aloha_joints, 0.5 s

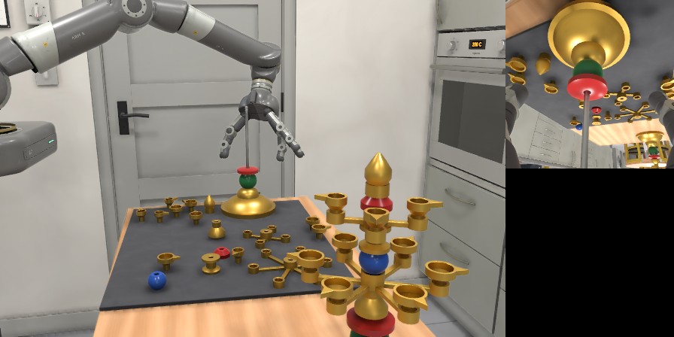R joints -29 59 -9 57 -45 103 15, 671 178 162, -17 -45 -88, 94 -35 0, 137, tips 0 -82 177, 30 124 157, 0 78 178, -30 125 157. Torso joints 841. Base. Camera 616 -1077 438, 4 97 -25, 100 -5 -2
[-0.509, 1.025, -0.161, 0.989, -0.784, 1.799, 0.258, 0.90, 0.000, -0.082, 0.177, 0.030, 0.124, 0.157, 0.000, 0.078, 0.178, -0.030, 0.125, 0.157, 0.841, 0.000, 0.000, 0.000]

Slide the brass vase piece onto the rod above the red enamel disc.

[-0.487, 0.826, -0.163, 1.227, -0.789, 1.681, 0.206, 0.68, 0.000, -0.068, 0.176, 0.030, 0.125, 0.157, 0.000, 0.056, 0.178, -0.030, 0.125, 0.157, 0.841, 0.000, 0.000, 0.000]
